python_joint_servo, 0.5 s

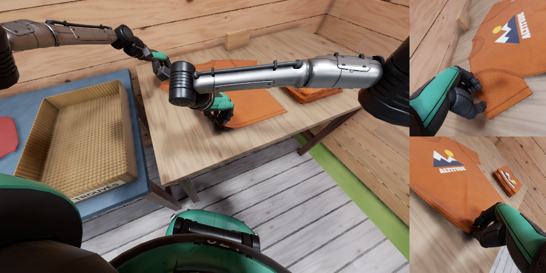R joints 104 5 -99 100 62 -104 127, 461 59 867, 0 0 -100, 83 -56 0, 0, tips 17 46 122, 22 59 125, 4 56 124, -12 53 122, -27 55 109. L joints -63 139 44 58 144 -33 -39, 698 328 844, 4 1 -100, -88 48 -3, 27, tips 15 -26 124, 21 -68 125, 4 -68 125, -13 -68 121, -28 -71 109. Torso joints 189. Base. Head 11 46. Camera 160 16 1221, 53 14 -84, 20 -98 -4
right.servo_j([1.816, 0.094, -1.727, 1.740, 1.085, -1.817, 2.213])
right.gripper.move(0.000)
right.move_thumb(0.017, 0.046, 0.122)
right.move_index(0.022, 0.059, 0.125)
right.move_middle(0.004, 0.056, 0.124)
right.move_ring(-0.012, 0.053, 0.122)
right.move_little(-0.027, 0.055, 0.109)
left.servo_j([-1.099, 2.422, 0.769, 1.019, 2.518, -0.583, -0.676])
left.gripper.move(0.027)
left.move_thumb(0.015, -0.026, 0.124)
left.move_index(0.021, -0.068, 0.125)
left.move_middle(0.004, -0.068, 0.125)
left.move_ring(-0.013, -0.068, 0.121)
left.move_little(-0.028, -0.071, 0.109)
torso.move(0.189)
base.move(0.000, 0.000, 0.000)
head.move(0.200, 0.801)

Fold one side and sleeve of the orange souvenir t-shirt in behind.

right.move_thumb(0.019, 0.070, 0.109)
right.move_index(0.020, 0.042, 0.118)
right.move_middle(0.004, 0.050, 0.121)
right.move_ring(-0.012, 0.054, 0.122)
left.servo_j([-1.150, 2.437, 0.787, 0.985, 2.524, -0.574, -0.696])
left.gripper.move(0.046)
left.move_thumb(0.015, -0.016, 0.124)
left.move_index(0.021, -0.077, 0.126)
left.move_middle(0.004, -0.077, 0.125)
left.move_ring(-0.013, -0.078, 0.121)
left.move_little(-0.028, -0.080, 0.109)
